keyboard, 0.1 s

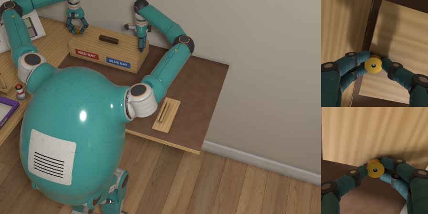R -43 1245 1471, 1 100 -1, 6 1 100, 17, tips 0 -18 145, 12 17 146, -12 15 146. L -375 1246 1588, 0 100 0, 99 0 -13, 16, tips 0 18 144, 12 -14 146, -12 -16 146. Base. Camera 1349, 3 75 66, 100 -4 0

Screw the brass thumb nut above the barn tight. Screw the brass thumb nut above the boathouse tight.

R> e12 x15 L> a1 f1 e12 x15
